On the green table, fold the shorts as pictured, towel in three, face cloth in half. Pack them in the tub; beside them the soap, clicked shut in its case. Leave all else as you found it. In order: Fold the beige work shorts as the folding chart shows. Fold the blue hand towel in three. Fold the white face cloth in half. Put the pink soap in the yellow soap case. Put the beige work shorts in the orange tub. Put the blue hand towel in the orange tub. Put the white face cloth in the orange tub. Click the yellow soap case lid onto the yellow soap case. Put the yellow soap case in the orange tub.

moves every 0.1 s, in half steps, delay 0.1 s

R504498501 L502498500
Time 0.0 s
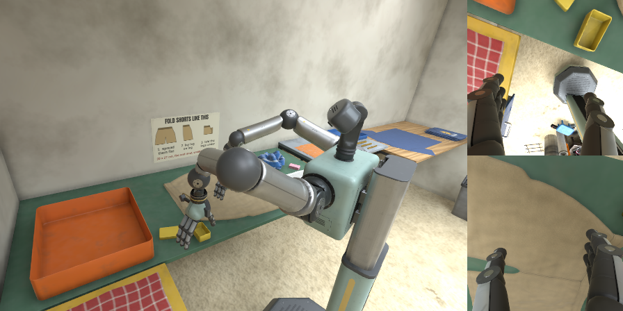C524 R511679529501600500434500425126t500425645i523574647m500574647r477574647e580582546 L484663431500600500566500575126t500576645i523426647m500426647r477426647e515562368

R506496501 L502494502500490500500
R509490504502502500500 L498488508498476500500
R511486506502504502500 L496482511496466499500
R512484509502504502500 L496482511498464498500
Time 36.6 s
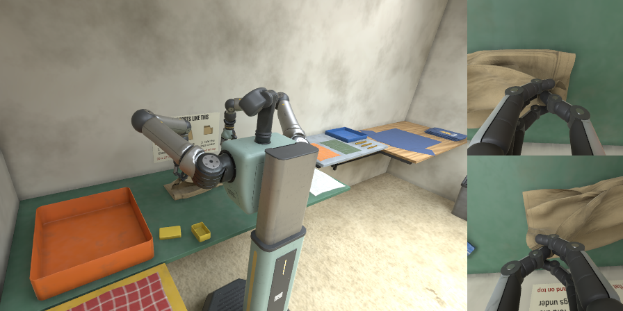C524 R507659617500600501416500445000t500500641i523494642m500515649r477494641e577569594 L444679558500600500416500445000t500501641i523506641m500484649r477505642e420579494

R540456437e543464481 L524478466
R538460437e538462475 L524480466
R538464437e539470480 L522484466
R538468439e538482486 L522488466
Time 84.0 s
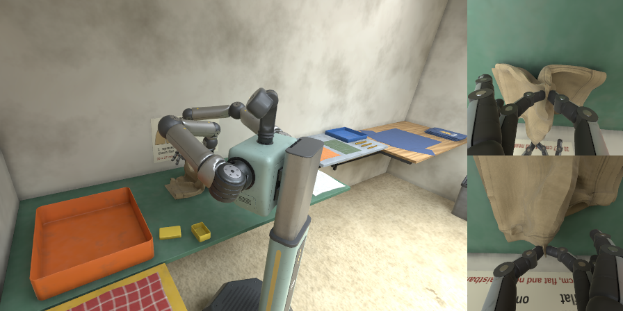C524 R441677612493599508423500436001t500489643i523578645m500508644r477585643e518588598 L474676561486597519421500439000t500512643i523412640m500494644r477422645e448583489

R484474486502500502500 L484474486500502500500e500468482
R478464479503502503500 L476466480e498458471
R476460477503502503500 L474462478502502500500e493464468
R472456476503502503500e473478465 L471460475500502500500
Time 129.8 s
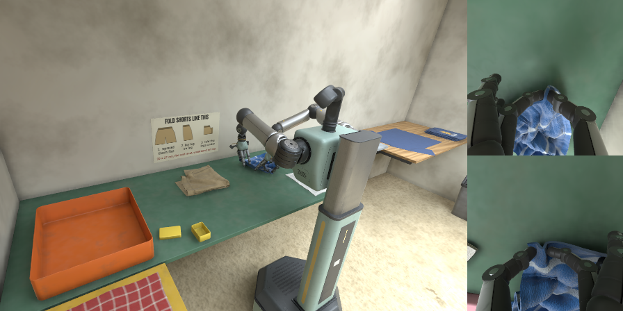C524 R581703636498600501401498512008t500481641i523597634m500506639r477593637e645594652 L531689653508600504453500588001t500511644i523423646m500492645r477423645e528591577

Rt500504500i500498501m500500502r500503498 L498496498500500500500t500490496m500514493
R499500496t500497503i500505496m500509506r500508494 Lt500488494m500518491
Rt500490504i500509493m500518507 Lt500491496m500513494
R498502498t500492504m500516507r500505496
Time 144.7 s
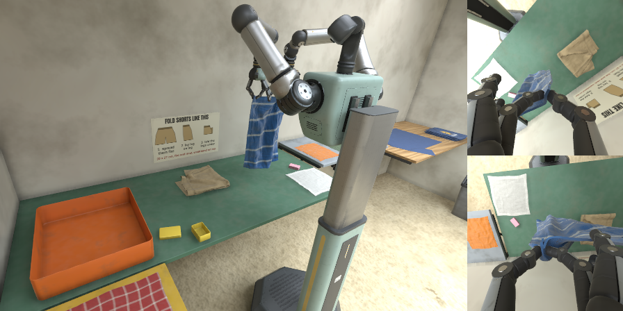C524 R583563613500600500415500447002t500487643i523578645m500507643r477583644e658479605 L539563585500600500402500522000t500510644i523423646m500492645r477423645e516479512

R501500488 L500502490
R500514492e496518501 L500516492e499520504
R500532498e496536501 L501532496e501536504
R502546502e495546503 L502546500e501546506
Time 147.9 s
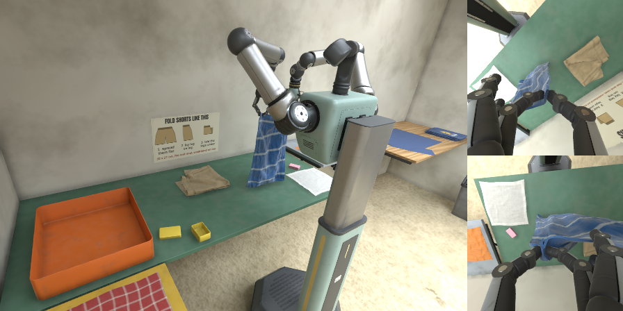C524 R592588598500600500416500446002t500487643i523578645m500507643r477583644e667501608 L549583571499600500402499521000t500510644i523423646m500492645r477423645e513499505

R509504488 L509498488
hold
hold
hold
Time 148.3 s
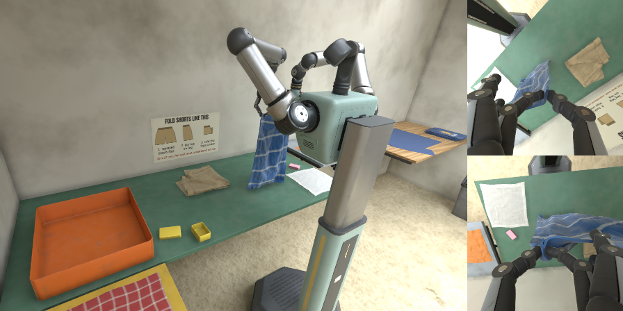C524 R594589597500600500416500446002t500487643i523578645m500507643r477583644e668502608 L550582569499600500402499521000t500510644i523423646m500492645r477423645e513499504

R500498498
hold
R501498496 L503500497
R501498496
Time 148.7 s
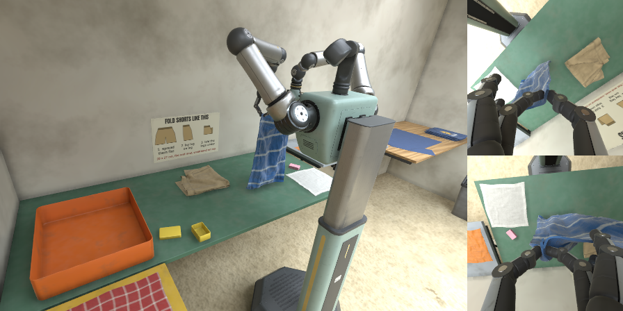C524 R593589597500600500416500446002t500487643i523578645m500507643r477583644e668502608 L550582569499600500402500521000t500510644i523423646m500492645r477423645e513499504

R501498496
L501498496
hold
hold
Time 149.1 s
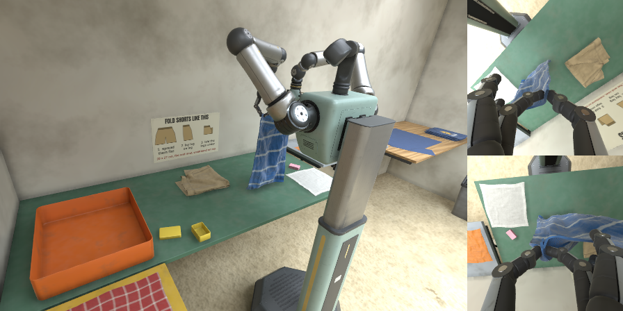C524 R593589596500600500416500446002t500487643i523578645m500507643r477583644e667502608 L550583568499600500402500521000t500510644i523423646m500492645r477423645e513499504

hold
hold
hold
hold
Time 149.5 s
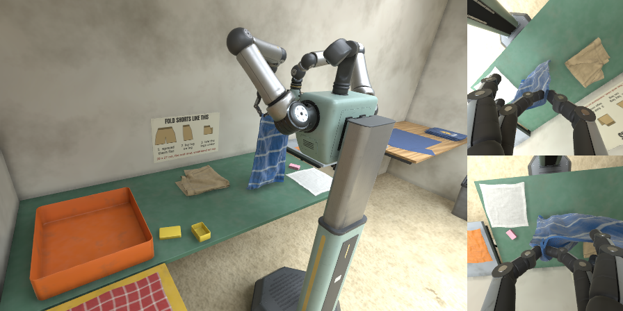C524 R593589596500600500416500446002t500487643i523578645m500507643r477583644e667502608 L550583568499600500402500521000t500510644i523423646m500492645r477423645e513499504

hold
hold
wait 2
R500506500 L500506500e502500502
R500512502 L500512502e501502506
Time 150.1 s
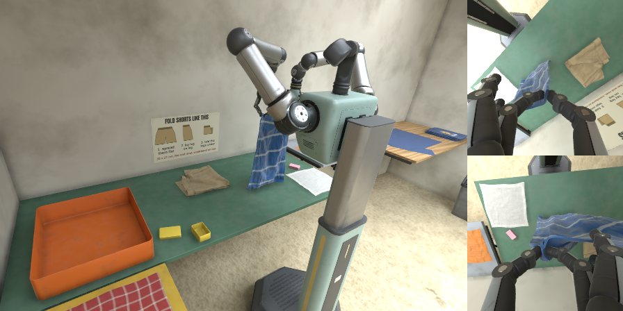C524 R593589596500600500416500446002t500487643i523578645m500507643r477583644e667502608 L550583568499600500402500521000t500510644i523423646m500492645r477423645e513499504

R497516503 L497516503e498506510
R497518505 L497516505e495508513
R494520507 L494518507e495508515
R494520511 L494518509e495508515
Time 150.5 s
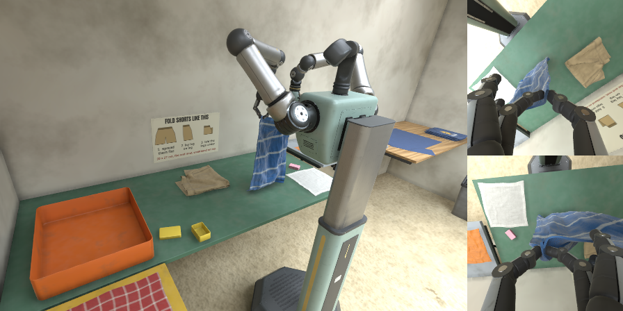C524 R593593598500600500416500446002t500487643i523578645m500507643r477583644e666503610 L549586570499600500402499521000t500510644i523423646m500492645r477423645e512500505

R491520512 L493518513e497510516
R491520514 L491518514e498510518
R490520518 L488518518e498510520
R488520520 L488518520e500510520
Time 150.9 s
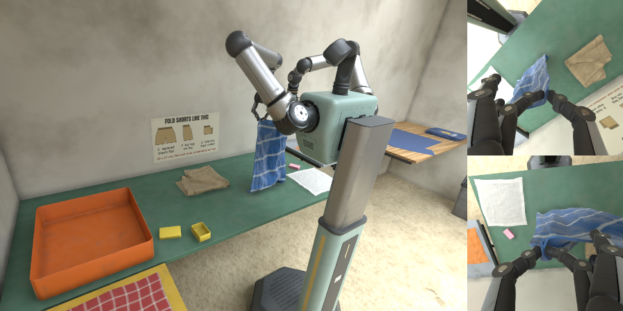C524 R591597601500600500416500446002t500487643i523578645m500507643r477583644e663505612 L547590573500600500402500521000t500510644i523423646m500492645r477423645e511502509

R485520523 L485518523e499510522
R482520527 L482520527e501512525
R480520528 L482520529e500512527
R479524530 L481522531e502514529
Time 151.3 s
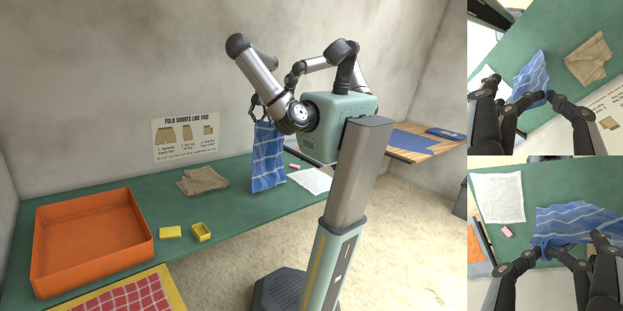C524 R587602606500600500416500446002t500487643i523578645m500507643r477583644e659508613 L544595578499600500402500521000t500510644i523423646m500492645r477423645e511504513

R478524534 L478524534e502514529
R478526534 L478526534
R478526536 L476526536
R478530536 L476528536
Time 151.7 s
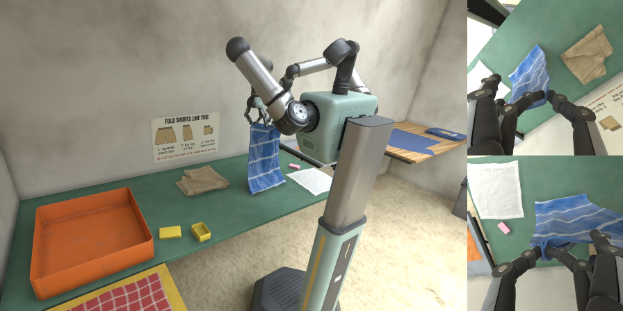C524 R582608614500600500416500446002t500487643i523578645m500507643r477583644e654511615 L539600586500600499402500521000t500510644i523423646m500492645r477423645e512507519

R478532534 L478532534
R476534534 L478534534
R478534534e466522505 L478534534
R479536532e467522503 L479536532500500500500
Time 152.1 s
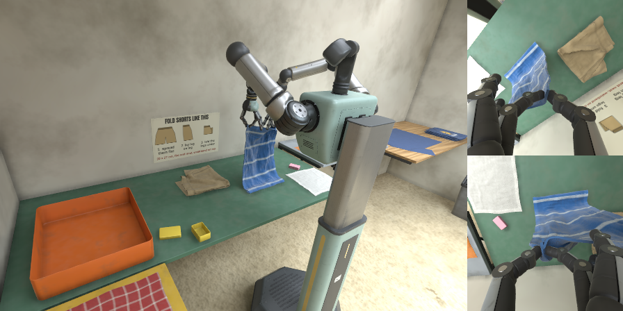C524 R577615622500600500416500446002t500487643i523578645m500507643r477583644e648516618 L533607594500600499402500521000t500510644i523423646m500492645r477423645e512512526

R482536529 L481538531
R482536527 L484538529
R484536525 L484536525
R485536521 L485536521
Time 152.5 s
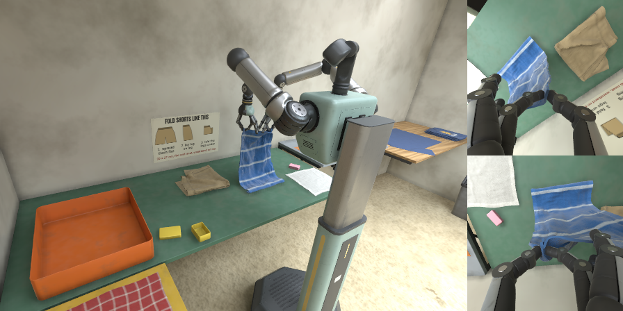C524 R572624629500600500416500446002t500487643i523578645m500507643r477583644e642521619 L529616602500600499402500521000t500510644i523423646m500492645r477423645e513517533

R488534520 L488534520
R490528516 L490530516
R494514507 L494518507
R500504500
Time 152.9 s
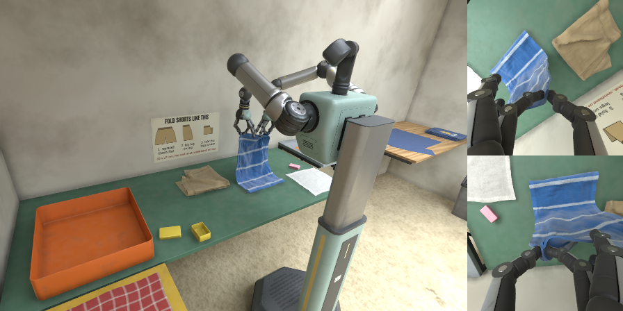C524 R569631634500600500416500446002t500487643i523578645m500507643r477583644e637527620 L525624607500600499402500521000t500510644i523423646m500492645r477423645e513523538

hold
L503496497
hold
hold
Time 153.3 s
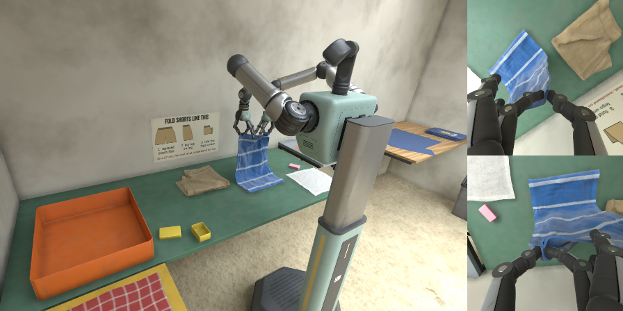C524 R569632634500600500416500446002t500487643i523578645m500507643r477583644e637527620 L525624607500600499402500521000t500510644i523423646m500492645r477423645e513523538

hold
hold
hold
hold
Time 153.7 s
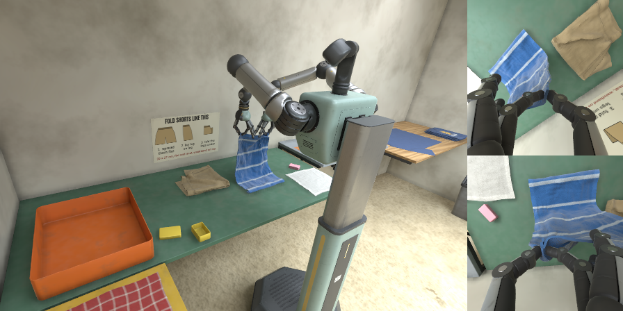C524 R569632635500600500416500446002t500487643i523578645m500507643r477583644e637527620 L525625607500600499402500521000t500510644i523423646m500492645r477423645e513523538

hold
hold
hold
hold
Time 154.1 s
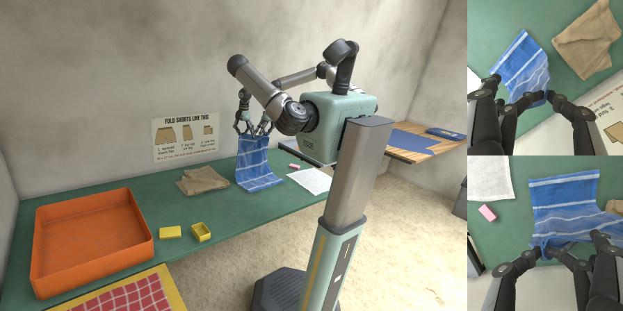C524 R569632634500600500416500446002t500487643i523578645m500507643r477583644e637527620 L525624607500600499402500521000t500510644i523423646m500492645r477423645e513523538

hold
hold
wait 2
B502501500
B510501500
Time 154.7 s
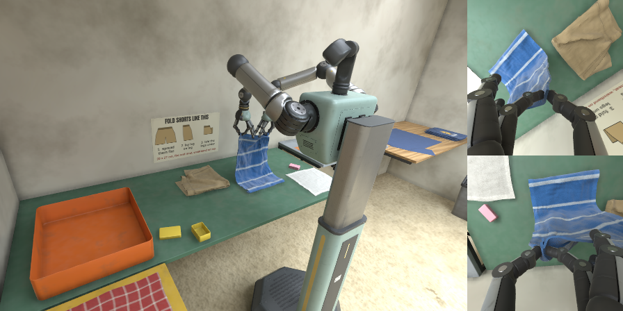C524 R569632634500600500416500446002t500487643i523578645m500507643r477583644e637527620 L525624607500600499402500521000t500510644i523423646m500492645r477423645e513523538

B521500500
B531500500
B534500500
B531500500
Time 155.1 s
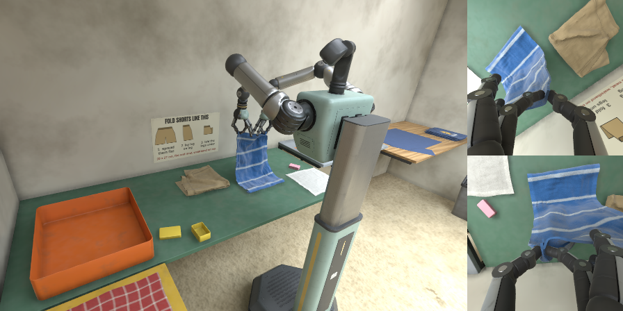C524 R565631640499600500416500446002t500487643i523578645m500507643r477583644e632528627 L521624613499600500402499521000t500510644i523423646m500492645r477423645e509524545

B522500500
hold
hold
hold
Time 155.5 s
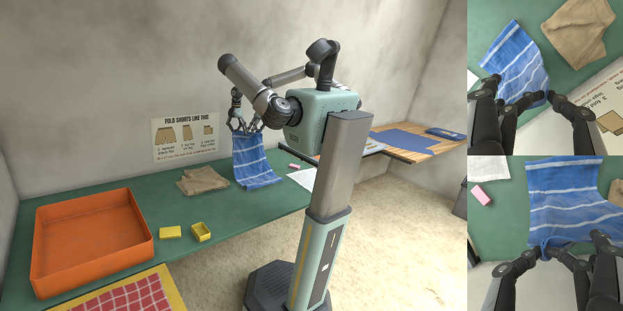C524 R558633651500600499416500446002t500487643i523578645m500507643r477583644e627527635 L514625624500600499402500521000t500510644i523423646m500492645r477423645e503523552

hold
hold
hold
hold
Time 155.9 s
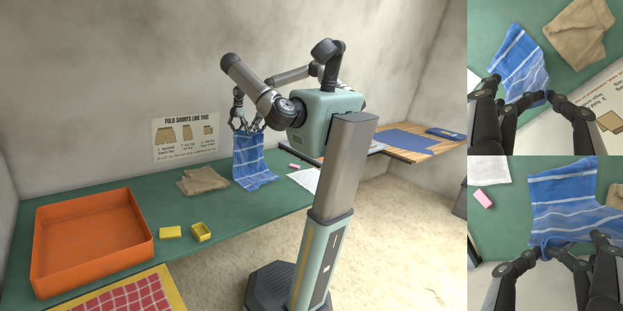C524 R560631648499600500416500446002t500487643i523578645m500507643r477583644e627527634 L516624620499600500402499521000t500510644i523423646m500492645r477423645e504523552

hold
hold
hold
hold
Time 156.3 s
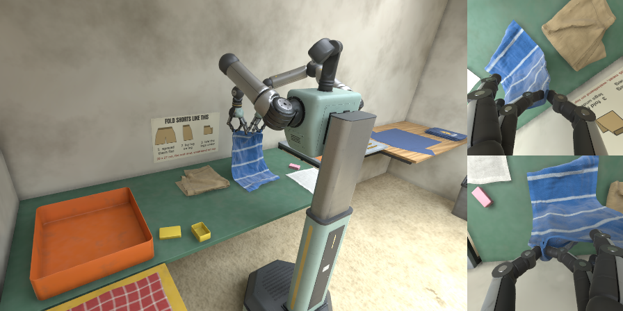C524 R559632649500600500416500446002t500487643i523578645m500507643r477583644e627527634 L515625622500600499402500521000t500510644i523423646m500492645r477423645e504523552

hold
hold
hold
hold
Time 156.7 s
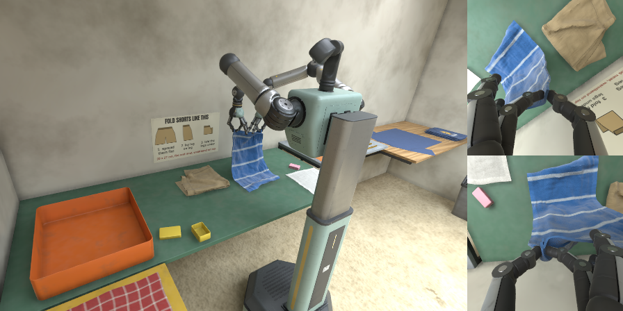C524 R559632649500600500416500446002t500487643i523578645m500507643r477583644e627527634 L515625622500600499402500521000t500510644i523423646m500492645r477423645e504523552

hold
hold
hold
R500498500 L500498500
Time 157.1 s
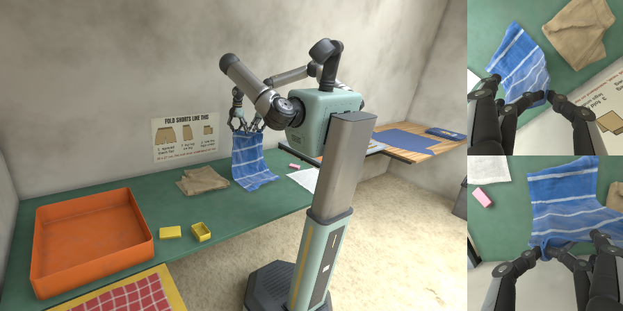C524 R559632649500600500416500446002t500487643i523578645m500507643r477583644e627527634 L516624621500600499402500521000t500510644i523423646m500492645r477423645e504523552

R497496505 L497496505
R494494511 L494494509
R491490514 L491490514
R490488518e484512499 L488488518e509514516
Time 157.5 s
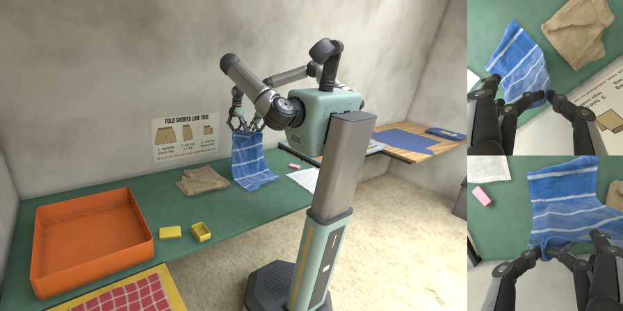C524 R558631650500600500416500446002t500487643i523578645m500507643r477583644e626527634 L515624623500600499402500521000t500510644i523423646m500492645r477423645e505523553

R488488520e483520503 L488488520e506520520
R487488522 L487488522
R485486523 L487486524
R485486523 L487486522
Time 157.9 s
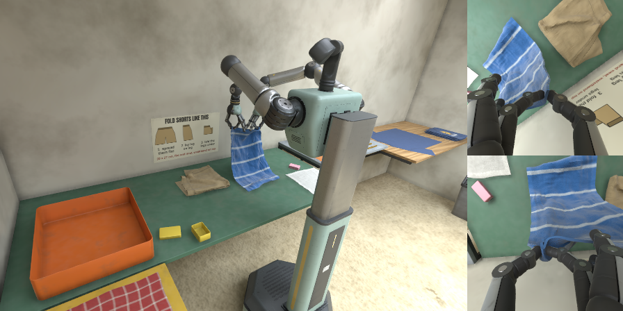C524 R555629655500600500416500446002t500487643i523578645m500507643r477583644e624530634 L511622628500600499402500521000t500510644i523423646m500492645r477423645e506525556

R488486520 L488488520
R490488518 L488488518
R490490516 L488490516
R493492513 L493490513
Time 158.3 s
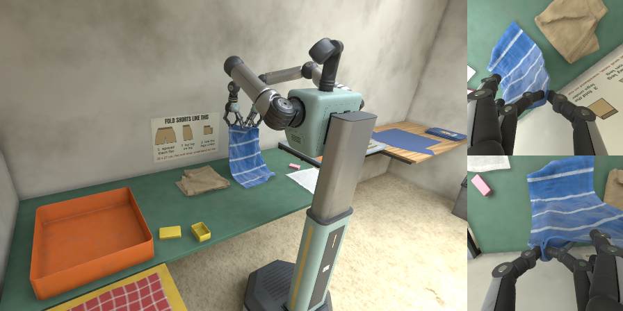C524 R552627660500600500416500446002t500487643i523578645m500507643r477583644e620530632 L508619633500600499402500521000t500510644i523423646m500492645r477423645e510526559

R497494505 L496494507
L500496500
hold
hold
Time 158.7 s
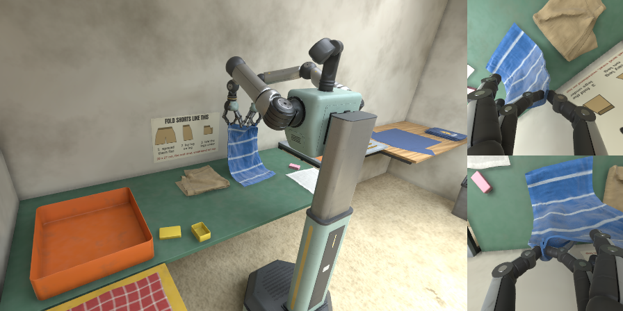C524 R551626662500600500416500446002t500487643i523578645m500507643r477583644e618530631 L507618635500600499402500521000t500510644i523423646m500492645r477423645e511527561

hold
hold
R502500498
R504500499 L502500498
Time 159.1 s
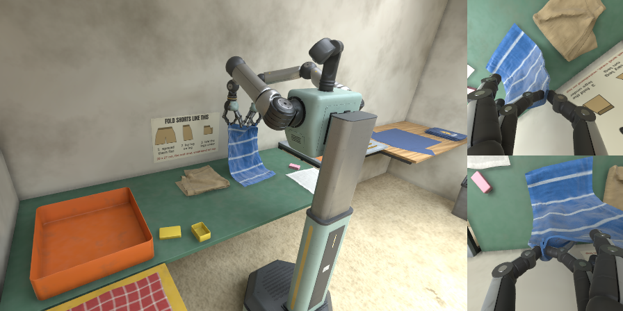C524 R551626662500600500416500446002t500487643i523578645m500507643r477583644e618530631 L507618635500600500402500521000t500510644i523423646m500492645r477423645e511527561

hold
hold
R502498498
hold
